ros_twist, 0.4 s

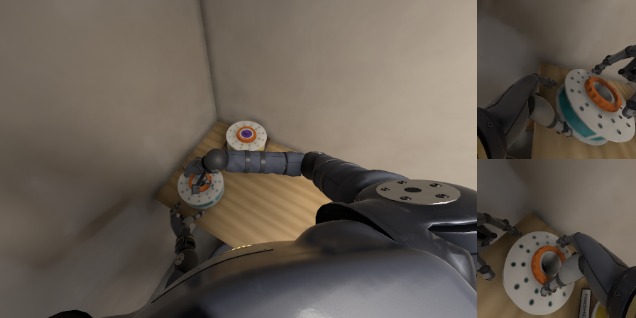R 445 33 103, -1 -1 -100, 71 71 -1, 96, tips 15 -12 123, 24 106 124, 6 106 125, -10 41 65, -22 40 57. L 360 102 35, 65 -53 -54, -60 -80 7, 96, tips 15 12 123, 23 -105 125, 6 -106 125, -10 -40 66, -21 -39 59. Base. Head -20 57. Camera 115 -24 715, 51 -18 -84, -34 -94 0

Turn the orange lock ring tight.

right_twist: {linear: {x: 0.000, y: -0.001, z: 0.000}, angular: {x: 0.01, y: -0.02, z: 1.75}}
right_gripper: {position: 0.096}
right_thumb: {thumb_x: 0.000, thumb_y: 0.000, thumb_z: 0.000}
right_index: {index_x: 0.000, index_y: 0.000, index_z: 0.000}
right_middle: {middle_x: 0.000, middle_y: 0.000, middle_z: 0.000}
right_ring: {ring_x: 0.000, ring_y: 0.000, ring_z: 0.000}
right_little: {little_x: 0.000, little_y: 0.000, little_z: 0.004}
left_twist: {linear: {x: 0.000, y: 0.000, z: 0.000}, angular: {x: 0.00, y: 0.00, z: 0.00}}
left_gripper: {position: 0.096}
left_thumb: {thumb_x: 0.000, thumb_y: 0.000, thumb_z: 0.000}
left_index: {index_x: 0.000, index_y: 0.000, index_z: 0.000}
left_middle: {middle_x: 0.000, middle_y: 0.000, middle_z: 0.000}
left_ring: {ring_x: 0.000, ring_y: 0.000, ring_z: 0.000}
left_little: {little_x: 0.000, little_y: 0.000, little_z: 0.000}
cmd_vel: {linear: {x: 0.000, y: 0.000}, angular: {z: 0.000}}
head: {pan: 0.00, tilt: 0.00}
